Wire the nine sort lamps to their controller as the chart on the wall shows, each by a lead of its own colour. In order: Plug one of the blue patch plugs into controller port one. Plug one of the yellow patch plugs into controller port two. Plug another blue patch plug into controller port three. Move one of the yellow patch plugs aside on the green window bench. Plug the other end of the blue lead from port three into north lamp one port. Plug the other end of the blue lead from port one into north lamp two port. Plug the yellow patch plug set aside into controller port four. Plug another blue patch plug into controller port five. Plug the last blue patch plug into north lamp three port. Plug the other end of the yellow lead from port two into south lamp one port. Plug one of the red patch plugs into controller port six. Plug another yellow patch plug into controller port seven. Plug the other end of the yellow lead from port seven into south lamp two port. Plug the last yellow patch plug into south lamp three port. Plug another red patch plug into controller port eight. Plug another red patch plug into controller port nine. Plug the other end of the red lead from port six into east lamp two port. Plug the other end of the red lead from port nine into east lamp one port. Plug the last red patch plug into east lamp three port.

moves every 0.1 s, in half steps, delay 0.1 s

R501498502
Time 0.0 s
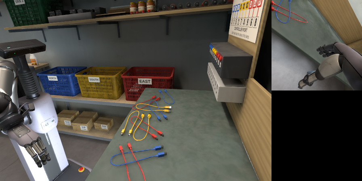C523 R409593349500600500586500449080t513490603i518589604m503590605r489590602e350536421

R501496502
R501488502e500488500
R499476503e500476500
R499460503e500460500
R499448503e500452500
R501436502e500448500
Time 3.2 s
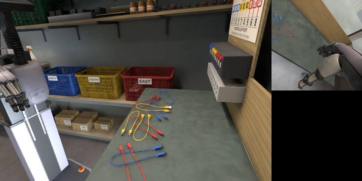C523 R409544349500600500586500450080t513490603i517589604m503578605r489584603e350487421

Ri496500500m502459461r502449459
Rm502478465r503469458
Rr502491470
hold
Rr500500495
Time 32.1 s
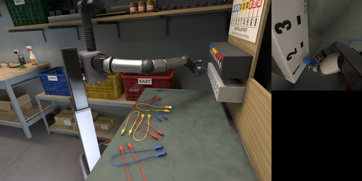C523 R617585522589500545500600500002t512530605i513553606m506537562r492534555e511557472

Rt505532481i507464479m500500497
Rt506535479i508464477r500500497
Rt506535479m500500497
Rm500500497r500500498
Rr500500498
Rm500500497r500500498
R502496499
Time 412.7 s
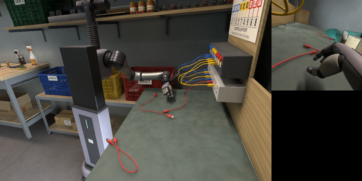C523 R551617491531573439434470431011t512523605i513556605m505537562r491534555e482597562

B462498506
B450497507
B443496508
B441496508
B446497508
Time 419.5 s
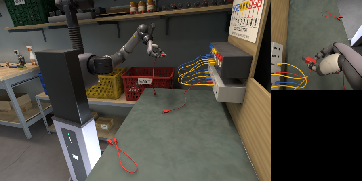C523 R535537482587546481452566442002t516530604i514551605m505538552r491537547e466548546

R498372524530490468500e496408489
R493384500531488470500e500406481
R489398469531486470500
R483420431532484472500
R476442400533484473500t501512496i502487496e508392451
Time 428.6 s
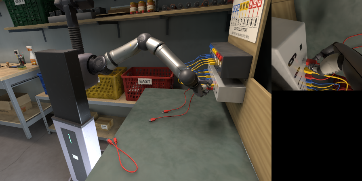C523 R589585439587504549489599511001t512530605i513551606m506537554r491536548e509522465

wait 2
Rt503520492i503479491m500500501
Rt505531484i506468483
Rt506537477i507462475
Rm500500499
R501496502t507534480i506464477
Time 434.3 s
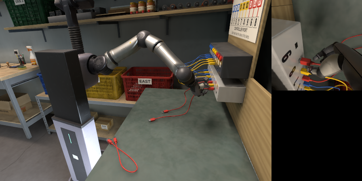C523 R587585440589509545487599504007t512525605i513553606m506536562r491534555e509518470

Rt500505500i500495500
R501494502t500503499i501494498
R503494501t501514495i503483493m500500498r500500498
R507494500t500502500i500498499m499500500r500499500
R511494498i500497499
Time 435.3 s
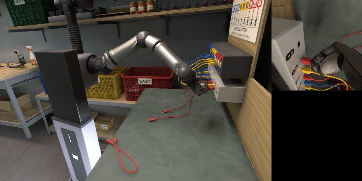C523 R588584439588510546487599505000t511535603i513549606m505537559r491533553e509520469

Ri504478490r500500498
R518494499t504513495i504479491m500500497r500500498
Rt503511496i503480492r500500498
Rt503510496i503482493m500500498r500500498
Rt503509497m500500498r500501498
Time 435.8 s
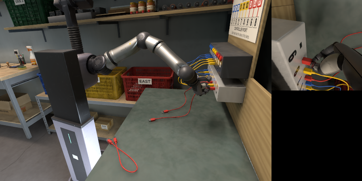C523 R589584439588510546486599505000t512535603i515550606m505537556r491534550e509521469

Rt502507497i501483494m500500498r500501498
Rt503506498i503484495m500501498
Ri503485495
R517496501t503501499i502489496m500500501r500500501
R514498501t502493501i501498498m500498504r500499505
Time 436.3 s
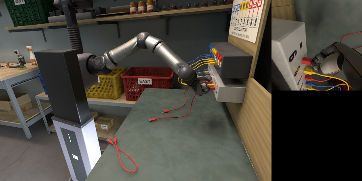C523 R589584439588510546486599505000t511535603i513550606m505538553r491535548e509521469

R510498501t502488502i500504499m500499508r500498506
R504498502t502488502i500505499r500499505
R493498504t501490501i500503499r500500504
R477496504499500498500t500496500m500500502r500501502
R462494502t500499500i500501500m500500502
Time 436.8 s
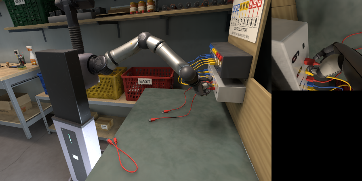C523 R590584439589509545487599504011t513523604i513556605m505536561r491533555e509519469

R448498498497496499500
R432502499495488499500
R420506499490478499500i500499500e492486507
R419508504485466498500
R425512507481456495500
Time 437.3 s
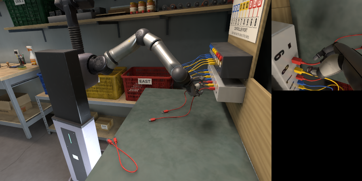C523 R577584439585510552488599500011t513522604i513556605m505536563r491534555e507515471

R436516510477448493500
R444518512473442490500
R449518512472442489500
R452518512473442486500
R452518512474442483500
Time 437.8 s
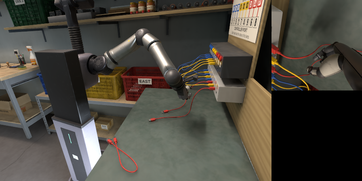C523 R564588442561518577498598479011t513522604i513556605m505536563r491534555e507516470

R452518512473444479500
R453518514474444476500e504508500
R453518514473444474500
R454518516475444473500
R454518516476446472500
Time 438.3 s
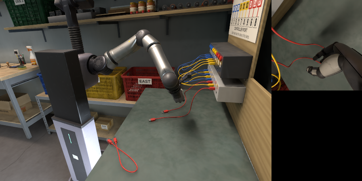C523 R553593445529527592526590465011t513522604i513556605m505536563r491534555e508517469

R454518516477446469500
R454518516477446469500
R454516516479446468500
R454516516481446467500
R452518517484446465500
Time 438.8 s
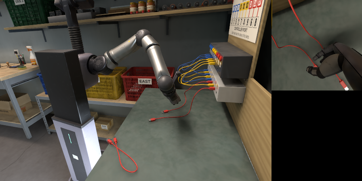C523 R542597448499540592558575468011t513522604i513556605m505536563r491534555e507517469

R452518517486446464500
R452518517487446466500
R452518517489444465500e502506492
R453518519491444466500
R451520520493444465500
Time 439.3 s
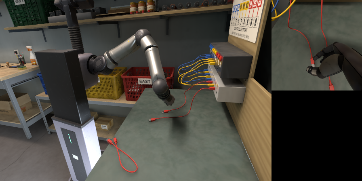C523 R531602451476552582583554490011t513522604i513556605m505536563r491534555e507517467

R451520520494444466500e510520497
R451522520497442467500e513524502
R453524519501442469500
R453524519503440470500
R452524517505440474500
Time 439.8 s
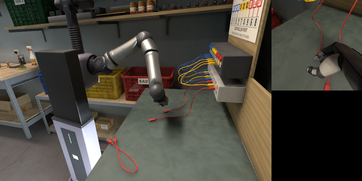C523 R521607454458562567591533526011t513522604i513556605m505536563r491534555e509521465

R450522518508440474500
R451522520509440476500
R451524520511440479500
R451524520515438482500
R451524520516440484500
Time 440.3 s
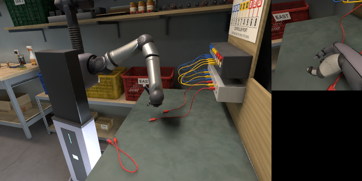C523 R510613457444567549575515565011t513523604i513556605m505536563r491534555e510524462

R455520518516444488500
R461518516514452489500
R470514513510462494500
R480510509507474496500
R489504504504486500500
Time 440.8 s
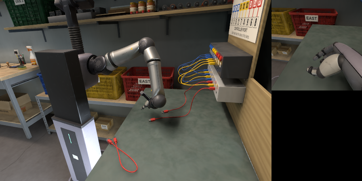C523 R502617460434567534547501588011t513523604i513556605m505536563r491534555e511527460

hold
hold
hold
B499500499
B492499492
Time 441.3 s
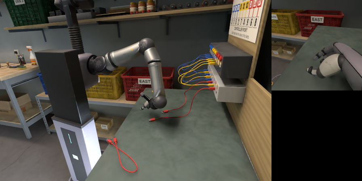C523 R501617460433567532543500590011t513523604i513556605m505536563r491534555e511528460

B479498479
B464498465
B452498453
B443497444
B439497440
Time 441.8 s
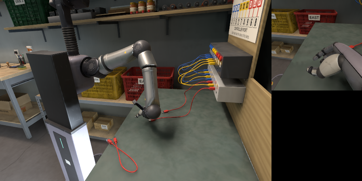C523 R489617430438567541555500583011t513523604i513556605m505536563r491534555e498528429

B440497441
B446498446
B455498455
B468498467
B483499482
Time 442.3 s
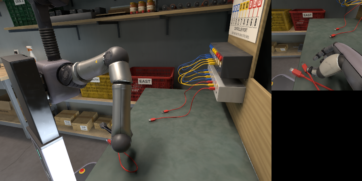C523 R465617392446567552569500572011t513523604i513556605m505536563r491534555e476527390

hold
R504500507
hold
hold
hold
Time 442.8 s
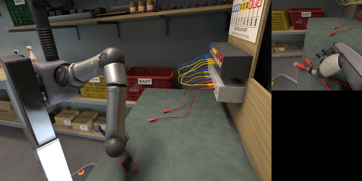C523 R465617391446567552570500572011t513523604i513556605m505536563r491534555e474528388

hold
hold
R495502508t500497500i500503500
R487504513
R473510525
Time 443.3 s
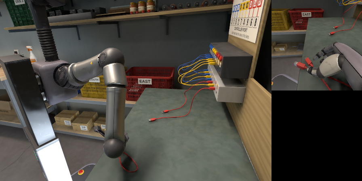C523 R464618392446567552570500572013t513521604i513557605m505536563r491534555e474528388

R465516535
R458522543
R457524544
R461528540
R468528533
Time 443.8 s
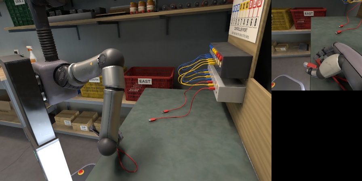C523 R456622399447567552570500572015t512520604i513558605m505536563r491534555e474529387

R479528524
R490524518497502499500e504520495
R500518512e509518504
R508518509498500501500
R513516502
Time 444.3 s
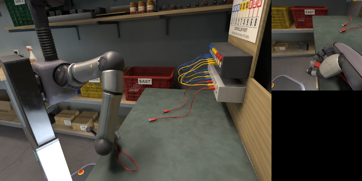C523 R454626402449568552570499571015t512520604i513558605m505536563r491533554e475531387

R519516496
R522516487r501501502
R525516480
R523516480r502502503
R515514486
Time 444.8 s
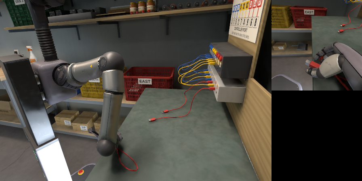C523 R458627400449568552570499571014t513520604i514557605m505536563r492533554e475532387

hold
Ri498502501r500501502
R502504499i498502501
Ri497502500
hold
Rr499500500
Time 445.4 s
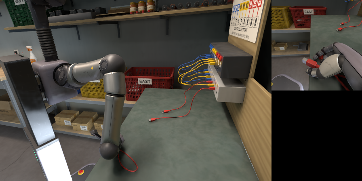C523 R458627399447567552570499572015t513520604i514558606m505536563r492534556e475533386

Rt500508500i498492500
R502506499t500503500i499497500r500499499
R502508499t501512497i500489497m500500498r500500498
Rt502522493i503480492m500500497r500500497
R500504500t503528488i504475488
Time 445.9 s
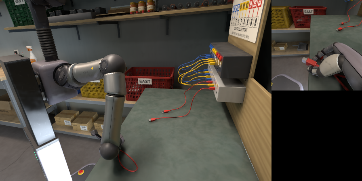C523 R459627399448567552570499572002t513528603i514550604m505537561r492534555e475533386

R499502498t503524490i504478490m500500497r500500498
R499486498r500500498
R499464498m501500497r500500498
R498444501t503524489i504477489r500500498
R499438503t502517493i503484493m500500497r500500498
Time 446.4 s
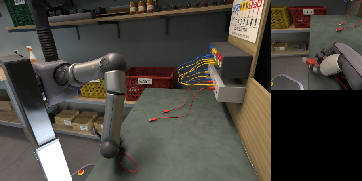C523 R459623399447567552570500571001t513530603i514549604m506537558r491534551e475530389

R498452504t501509497i501491497r500500498
R499472503t501512496i501488496m500500497r500500498
Rt502509497i500491496r500501498
Rm500500498r500501498
Rt502510497m500501498r500501498
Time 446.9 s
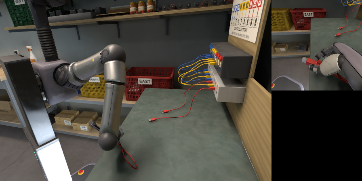C523 R459617399447567552570500571002t513529603i514550604m506537554r491535548e476525392

Rt501510497i501490497
hold
hold
hold
R504492500500504504500
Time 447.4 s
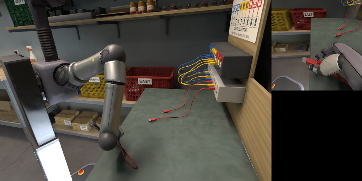C523 R459617399447567552570500571002t513529604i513550605m506538553r491536547e476525392

R512486497502510508500
R526474494505518516500
R536464490507526524500
R548452488508536533500
R557444487511544538500
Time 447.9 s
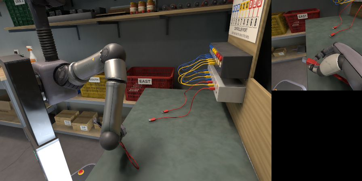C523 R464611397447558561579508561002t513529604i513550605m506538553r491536547e476524393

R564438486512548540500
R565436485512550540500t501513496i502487495r500501500
R564434483512550540500t502516494i503485493
R565434485514552538500t502518493i503482492
R565432485514552538500t503520491i504480491
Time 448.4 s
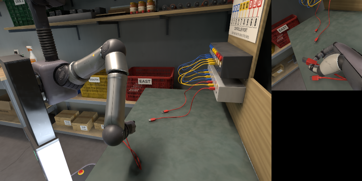C523 R479597394459538583590529532001t512529604i513549604m506538553r491536547e476520397

R565432485512552537500t503523490i504478490
R565430485514554536500t503524489i504477489
R565430485513554534500
R566428486515556533500i504477488e479456524
R566426486515556533500
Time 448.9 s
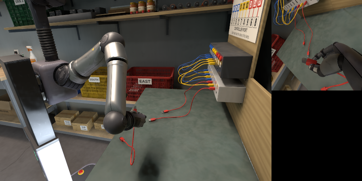C523 R492584392483523596587549504001t511530603i515549605m506538553r491536547e475515402

R566424486517556532500
R564422486517556529500t507523489
R558418489519556528500
R550412491519556528500
R536402495521554527500e477460567
